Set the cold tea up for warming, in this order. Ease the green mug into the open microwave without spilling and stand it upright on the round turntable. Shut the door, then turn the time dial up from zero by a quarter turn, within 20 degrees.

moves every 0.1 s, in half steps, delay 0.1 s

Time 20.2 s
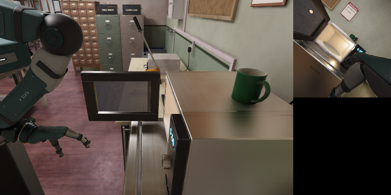C528 R435611362547588506588453501096t515488623i521606624m504606625e447515358

hold
R507496502499498499500
R520490503496496498500
R542480510490492498500
R565468516483488497500
R583458521480484494500
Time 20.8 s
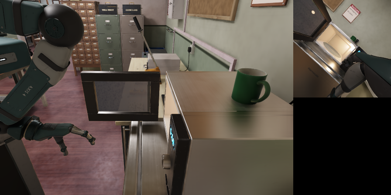C528 R443607364548588503587452509096t515488623i521606624m504606625e449505360

R591452524478484494500
R594448524478484494500
R594446524478484494500
R593444523475484494500
R590442523475486494500
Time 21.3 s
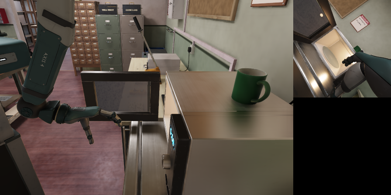C528 R468594369553584492581452532096t515488623i521606624m504606625e447479365

R587438523475486494500
R587436523475486494500
R586432521473486495500
R581430520473486495500
R579428520473486495500
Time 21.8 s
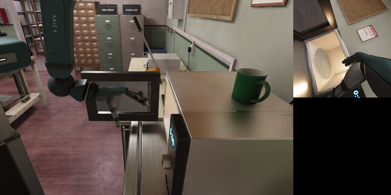C528 R491576374559578479574458553096t515488623i521606624m504606625e440457366

R579426520473486495500
R580426521472486493500
R581428520472486493500
R583432521470486495500
R586436521470486495500
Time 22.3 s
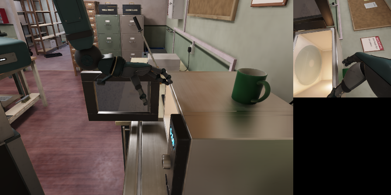C528 R513557378566568468564472571096t515488623i521606624m504606625e431444366

R588442524472486493500
R591446524473486492500
R593450526473486492500
R594454527472486493500
R593458526475488494500
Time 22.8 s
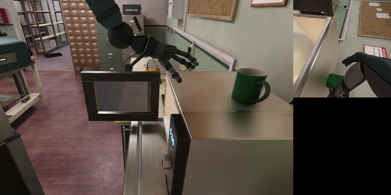C528 R537543384574555461553489584096t515488623i521606624m504606625e432445367

R587462525476488492500
R570470522480490494500
R548480516487494495500
R525488509493496498500
R508496503
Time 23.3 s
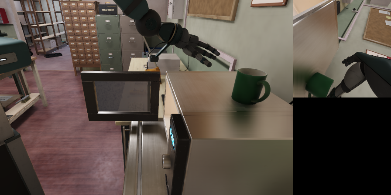C528 R554536388579546458547500588096t515488623i521606624m504606625e435451369

hold
R499500499501500499500
hold
hold
R506502497
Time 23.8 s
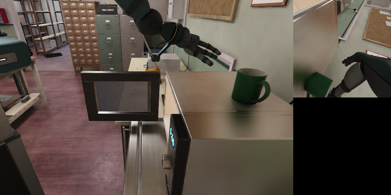C528 R554536388579546458547500588096t515488623i521606624m504606625e435451369

R514506492500502500500
R529514481500504500500
R546524470500506500500
R558528465500506497500
R559532464500506497500
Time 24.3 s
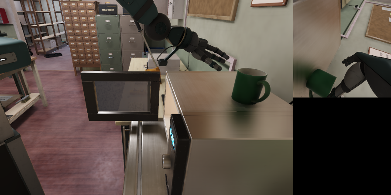C528 R563540382577545456550500587096t515488623i521606624m504606625e441459367

R555532465500506500500
R551530466500506500500
R542524472
R533520480500504500500
R526516484
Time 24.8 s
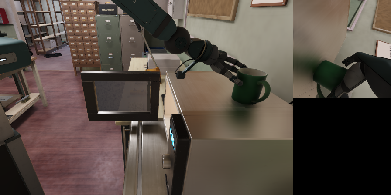C528 R575547374575545452554500584096t515488623i521606624m504606625e447475364

R519512488
R512506492
hold
R500500500501500499500
R500500500
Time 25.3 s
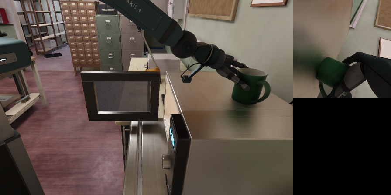C528 R578549372575545451555500584096t515488623i521606624m504606625e448480363

R500500500500500500500t500501500i500499500m500499500
Rt500505501i500495501m500495500
Rt500504501i500494501
Rt500508501i500493501m500495500
Rt500507500i500494500m500495500
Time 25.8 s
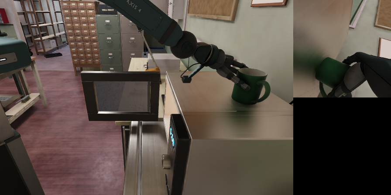C528 R578549372575545451555500584092t515493624i521599625m504601625e448480363

Rt500506500i500495500m500495500
Rt500505500i500496500m500495500
Rt500506500i500495500m500495500
Rt500506500m500495500
Rt500505500i500501500m500495500
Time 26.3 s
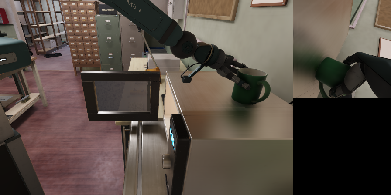C528 R578549372575545451555500584075t515503624i521592625m504594625e448480363

Rt500501500i500501500m500495500
Rt500508500i500494500m500498500
Rt501521499i500485500m500493499
Rt501534496i499478499m500489499
Rt502535495i499478499m500488499
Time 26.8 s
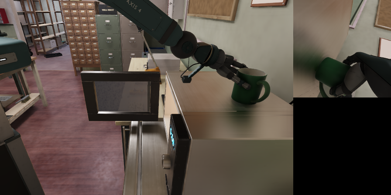C528 R578549372575545451555500584072t515505624i521591625m504592625e448480363

R499496499t502536495i499476499m500487499
R500488500m500486499
R496478498
R490466498
R486466500
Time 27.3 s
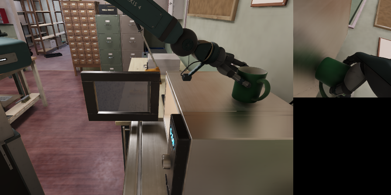C528 R577546372575545451555500584070t517506624i521590625m504591625e447476363

R487472501
R492484500
R496492498
Rt499536495m501488499
hold
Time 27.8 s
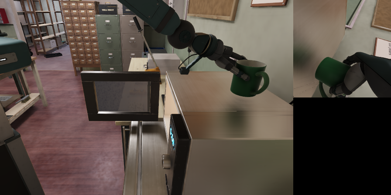C528 R576542372575545451555500584070t517506624i521590625m504591625e446472363

hold
hold
hold
R499496499
hold
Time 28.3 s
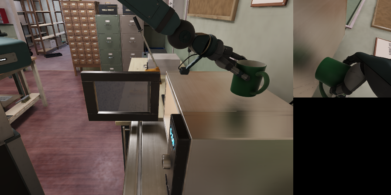C528 R576542372575545451555500584070t516506624i521591625m504591625e446472363

hold
hold
R490498501
R476498503
R454496507500498500500
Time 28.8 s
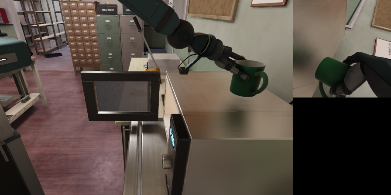C528 R574542372575545451555500584071t516505625i521591625m504591625e445469363

R436494511
R416496513500496500500
R402496515500496500500
R393496518500494500500
R390496518500494500500
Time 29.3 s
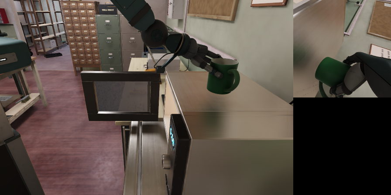C528 R552542377577545454551499586071t516505625i521591625m504591625e437452365

R389498516499494501500
R389498516499494501500
R389498516500494500500
R390498518500492500500
R390502518500492500500
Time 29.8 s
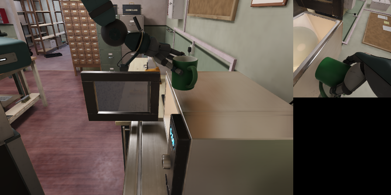C528 R523541382580545459546499589071t516505625i521591625m504591625e426438367

R393510518500492500500
R405528518499492501500
R422546519499492501500
R441570519500492500500
R463588519500494500500
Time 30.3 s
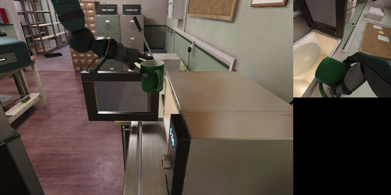C528 R501551388582545465539500592071t516505625i521591625m504591625e425439372

R481602518
R492606515500496500500
R495608515500496500500
R497608517
R502606517
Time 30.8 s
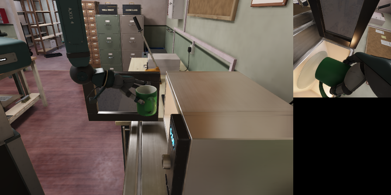C528 R499579392583545468536500593071t516505625i521591625m504591625e439464379

R508604517500498500500
R525592515
R543576514
R568554511500502500500
R586534510500504500500
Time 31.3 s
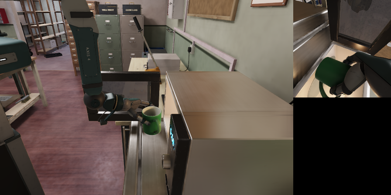C528 R508602396583545468536500593071t516505625i521591625m504591625e445487381

R602514509500506500500
R607504506
R612498505501506501500
R609498505501506501500
R602496506500504500500
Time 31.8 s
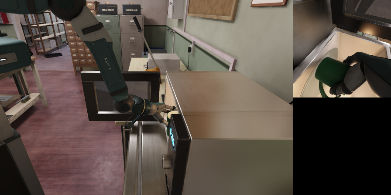C528 R536605396582545464541500591071t516505625i521591625m504591625e446498377

R590496506
R572496504500502500500
R551498504
R528504504
R511510503
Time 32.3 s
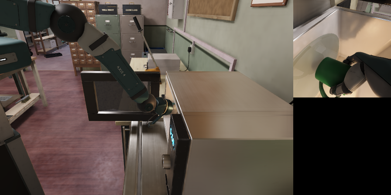C528 R553606397581545462542500591071t516505625i521591625m504591625e445511375

R501512501
R500510500500500500500
R500506500
R499506501
R497504500
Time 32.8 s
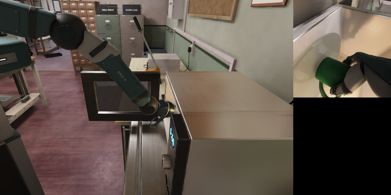C528 R553609397581545462542500591071t514505624i521591625m504592625e445515375

R497504500500500500500
hold
R500502500
R500498500500500500500t503536494
hold
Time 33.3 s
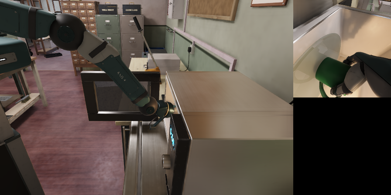C528 R553609397581545462543499590071t514505624i521591625m504592625e445515375

hold
hold
R500498500
hold
Rt504535494
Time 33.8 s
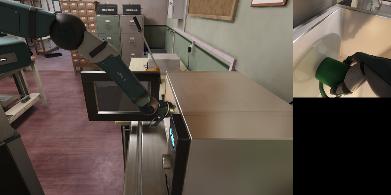C528 R553609397581545462542499591071t514506624i521591625m504592625e445515375

hold
R499498499t503533496i499477499
R499500499t501516499i499489500m500494499
Rt499500500i500501500m500501500
Rt499498500i500502500m500503500
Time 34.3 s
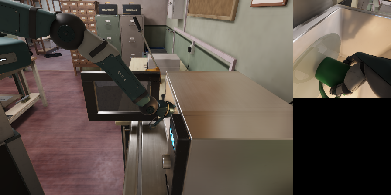C528 R553609397581545462542500591073t515504624i521591625m504592625e445515375

Rt500496500i500504500m500504500
Rt500487500i500510500m500511500
Rt501487499
Rt501493500i500504500m500504500
hold
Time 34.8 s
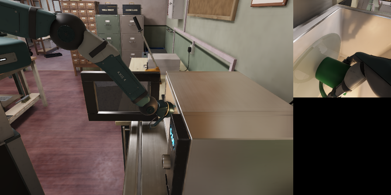C528 R553609397581545462542499591096t515490624i521602625m504603625e445515375

hold
R487500504t500498500i500503500m500502500
R474498510500498500500
R456492517500496500500
R440486524500494500500
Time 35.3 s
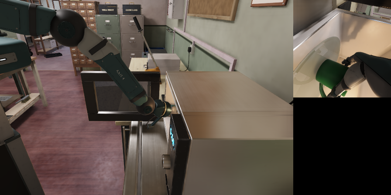C528 R548608399582545464541499591096t515489623i521603625m504604626e445510377

R424486524500492500500
R414490523501492501500
R406490505506496503500
R401490488507500504500t500508501i500496500m500495500
R396490477508502506500t500514501i500490500m500489500
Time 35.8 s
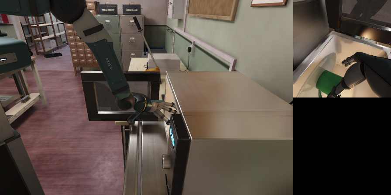C528 R525605403582547469537497593096t515490623i521601626m504603625e445494382

R396488474511504506500m500488500
R399476480514504509500i500494499m500488500
R403464490517504509500i500493499m500488500
R415446506522504512500t500502498i500490500m500488500
R429430520525504515500t500509500i500489500m500488500
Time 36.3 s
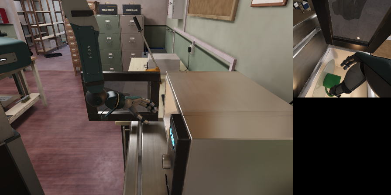C528 R499597401577558474540487591066t515504625i521586626m504584626e442479384

R444418531526504516500t500511500i500489500m500488500
R452412539528504518500t500511500i500488500m500488500
R455410542526504519500t500510500i500488500m500488500
R456410544526504519500t500510500i500489500m500494500
R456412544526504519500t500510500m500496500
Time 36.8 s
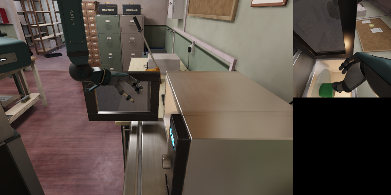C528 R486575412566574488546473584033t515520625i521568626m504566626e431454387

R456414544526504519500t500504500i500493500m500494500
R457418551526504522500t500505500i500494500
R463428560526504522500t500505500i500493500m500494500
R472446575526502525500t500506500i500493500m500494500
R482464589526502525500t500506500i500493500m500494500
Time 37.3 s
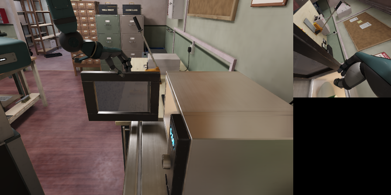C528 R475557427550586505556463575015t516529625i521558626m504559626e415436387

R490480597525502523500t500506499i500493499m500494499
R494492602523502525500t499506499i500494499m500494499
R497500602523504525500t499506500
R497506596522504523500
R496526572516506520500t500504500
